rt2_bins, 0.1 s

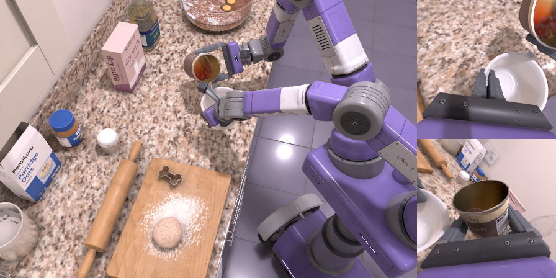R 266 -583 149, 93 -32 -19, -4 -59 80, 83. L 319 -460 72, 10 -60 -79, -97 -22 4, 8. Camera 638 152 967, -26 -49 -83, -87 48 -1

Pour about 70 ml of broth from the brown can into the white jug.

0 125 133 127 122 127 128 56 128 128 128 128 128 128 255
